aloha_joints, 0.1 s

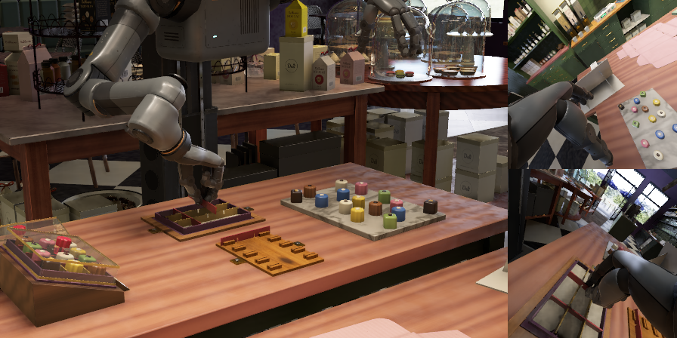R joints 1 46 10 92 89 -99 -79, 427 -400 49, -6 12 -99, 13 99 11, 0, tips 17 40 122, 24 53 124, 6 51 124, -14 43 56. L joints 90 40 -65 84 -117 82 -117, 605 -33 329, 0 0 -100, -100 0 0, 96, tips 17 13 122, 29 -106 123, 6 -107 125, -18 -107 121. Torso joints 752. Camera 1509 -1359 506, -67 69 -27, 72 70 -1
[1.577, 0.707, -1.137, 1.472, -2.035, 1.438, -2.050, 1.00, 0.017, 0.013, 0.122, 0.029, -0.106, 0.123, 0.006, -0.107, 0.125, -0.018, -0.107, 0.121, 0.013, 0.796, 0.170, 1.612, 1.562, -1.721, -1.379, 0.00, 0.017, 0.040, 0.122, 0.024, 0.053, 0.124, 0.006, 0.051, 0.124, -0.014, 0.043, 0.056, 0.752]

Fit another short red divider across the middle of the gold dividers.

[1.577, 0.708, -1.136, 1.474, -2.035, 1.438, -2.049, 1.00, 0.017, 0.013, 0.122, 0.029, -0.106, 0.123, 0.006, -0.107, 0.125, -0.018, -0.107, 0.121, 0.026, 0.793, 0.154, 1.584, 1.561, -1.729, -1.426, 0.00, 0.021, 0.067, 0.109, 0.023, 0.038, 0.117, 0.006, 0.037, 0.116, -0.013, 0.043, 0.057, 0.752]
